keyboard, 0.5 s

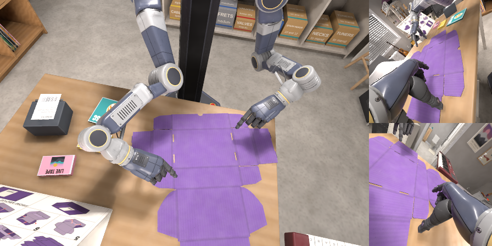R -52 654 196, 20 98 -6, 94 -20 -27, 72, tips 15 -13 123, 15 106 124, 6 44 74, -10 40 66, -22 39 59. L 283 654 394, -18 98 -10, 85 21 48, 71, tips 15 12 123, 15 -105 124, 6 -43 75, -10 -40 67, -21 -38 62. Base. Camera 1475, 5 86 50, 100 -5 0

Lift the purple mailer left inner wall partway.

R> d21 f2 w19 q3 j2 x22 thumb 0 13 2 index 0 -19 -5 L> d1 f6 w4 e1 l1 x21 thumb 1 -14 1 index 0 20 -5 little -1 -1 -2
